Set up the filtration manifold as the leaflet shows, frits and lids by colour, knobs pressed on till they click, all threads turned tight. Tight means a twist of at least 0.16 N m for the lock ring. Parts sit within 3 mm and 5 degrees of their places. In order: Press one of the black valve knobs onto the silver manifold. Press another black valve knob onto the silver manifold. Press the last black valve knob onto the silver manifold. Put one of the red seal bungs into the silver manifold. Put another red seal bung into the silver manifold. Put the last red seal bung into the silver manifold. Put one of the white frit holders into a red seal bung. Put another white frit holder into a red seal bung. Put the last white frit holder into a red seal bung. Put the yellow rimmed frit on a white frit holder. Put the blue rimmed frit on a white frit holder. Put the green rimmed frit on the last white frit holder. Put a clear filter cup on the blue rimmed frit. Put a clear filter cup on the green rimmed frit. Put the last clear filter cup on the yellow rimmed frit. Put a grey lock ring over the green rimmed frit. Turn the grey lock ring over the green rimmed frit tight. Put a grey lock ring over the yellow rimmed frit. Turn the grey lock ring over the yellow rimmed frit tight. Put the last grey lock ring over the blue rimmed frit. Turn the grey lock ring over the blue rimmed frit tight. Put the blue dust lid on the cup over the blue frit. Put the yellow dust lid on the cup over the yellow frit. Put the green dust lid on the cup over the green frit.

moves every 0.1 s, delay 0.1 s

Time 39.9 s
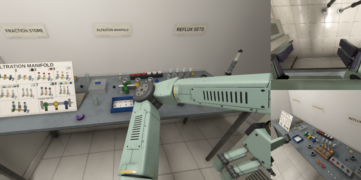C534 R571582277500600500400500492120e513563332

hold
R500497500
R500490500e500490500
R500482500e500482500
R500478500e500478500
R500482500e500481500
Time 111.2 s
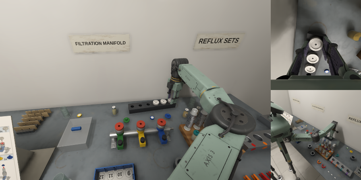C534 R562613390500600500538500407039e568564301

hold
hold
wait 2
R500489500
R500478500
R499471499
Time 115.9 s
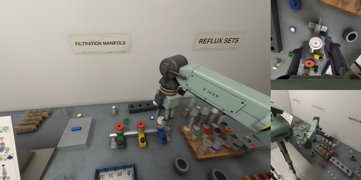C534 R532593332500600500538500407049e583552260

R505493517500500500500
R508500527
R511506537
R514510544e494508532
R515513548
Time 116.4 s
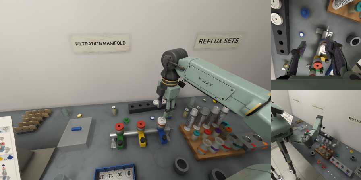C533 R536591345500600500538500407056e580551268

R515515548
R515515549
R515516549
R514516548
R514515545
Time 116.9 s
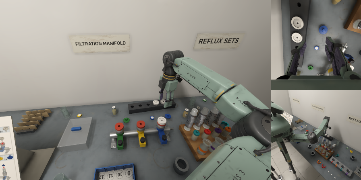C534 R543599370499600499538500407056e575556285

R512512539
R509510530
R506507521
R504504512
R502501506
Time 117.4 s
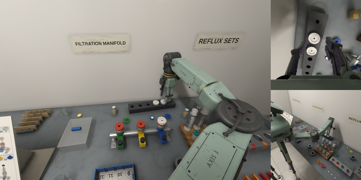C534 R548604386499600500538500407056e568559299

hold
R500500501
hold
hold
R500511500
R500521501500500500493
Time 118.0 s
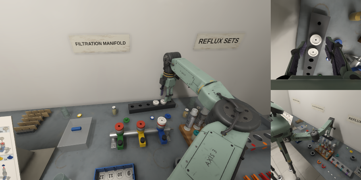C533 R548604387500600501538501407056e567559300

R501524501
R501518501
R500510500
hold
hold
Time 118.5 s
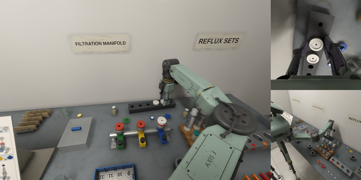C534 R548613387500600500538500407049e568564300

R500500500500500500481
hold
hold
hold
hold
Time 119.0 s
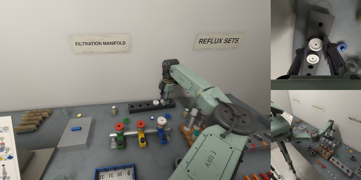C534 R548613387500600500538500407040e568564300

hold
hold
hold
R500490500
R500480500
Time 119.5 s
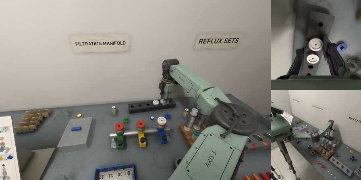C534 R548613387500600500538500407039e568564300

R500472499
R498470497
R493474490
R486479481
R480482471
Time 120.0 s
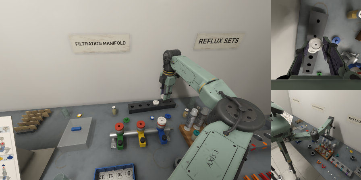C534 R546600385500600501538501407039e567557299

R474482464e511491479
R471483459
R470484458
R469485457
R469485456
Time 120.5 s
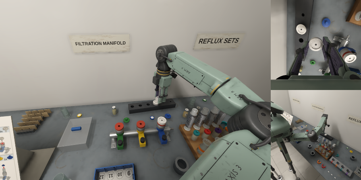C534 R533591365501600501538501407039e572552288

R469486456
R469487457
R469488458
R469488458
R472491461e500492490
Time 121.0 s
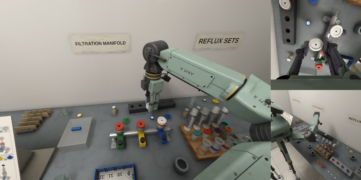C534 R517584343501600501538501407039e574545277

R475495465e500495492
R481501474
R487506482
R494507492
R498506498
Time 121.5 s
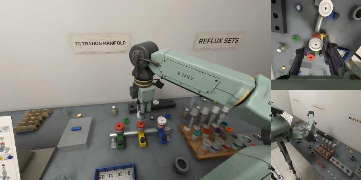C533 R507584329500600501538500407039e575542273

R500504500
R500502500
hold
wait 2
R500510500
R500519500
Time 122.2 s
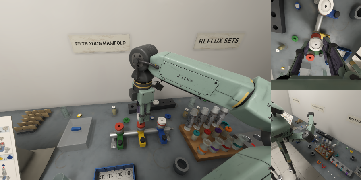C534 R507585329500600500538500407039e575543273

R500522500
R500518500
R500515500
R500512500
R500507500
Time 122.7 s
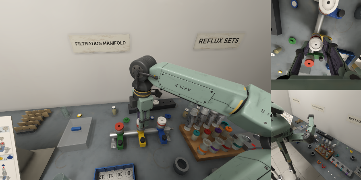C533 R507594329500600500538500407039e577546273

hold
hold
R500502500500500500510
hold
hold
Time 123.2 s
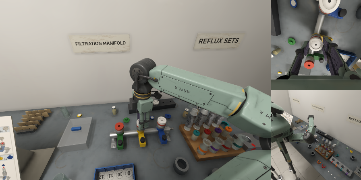C533 R507596329500600500538500407042e577547273

hold
R500499500
hold
R500495500
R500486500
R501481503500500500507
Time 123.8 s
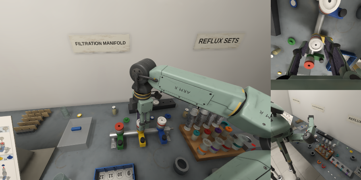C534 R507596329500600500538500407049e577547273

R504484508
R509493518e498502509
R515501529
R519507537
R523511544
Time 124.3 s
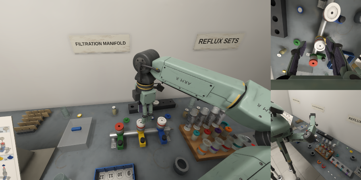C533 R510590336500600500538500407056e576546276

R524513548
R525514549
R525514548
R525515548
R523515547
